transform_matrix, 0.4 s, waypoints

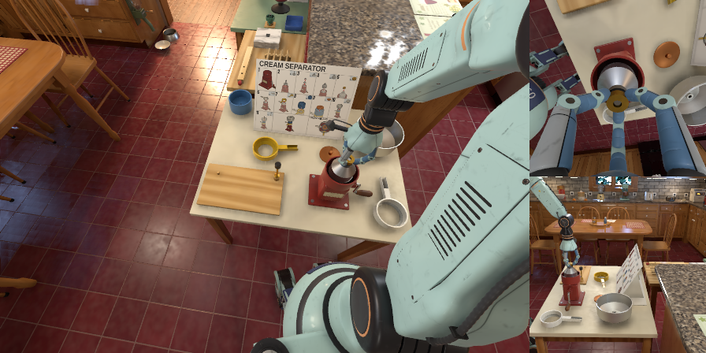R 350 -110 246, 0 0 -100, 51 -86 0, 25, tips 0 -21 147, 17 10 146, -18 12 146. Base. Camera 36 200 795, 47 -7 -88, -15 -99 0
matrix: 0.863 0.506 0.000 0.350 0.506 -0.863 0.002 -0.110 0.001 -0.002 -1.000 0.246; gripper: 0.025; thumb: 0.000 -0.021 0.147; index: 0.017 0.010 0.146; middle: -0.018 0.012 0.146
base: 0.000 0.000 0.000

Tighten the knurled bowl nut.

matrix: 0.949 -0.317 0.000 0.349 -0.317 -0.949 0.003 -0.110 -0.001 -0.003 -1.000 0.247; gripper: 0.011; thumb: 0.000 -0.008 0.141; index: 0.001 0.004 0.138; middle: -0.003 -0.001 0.138
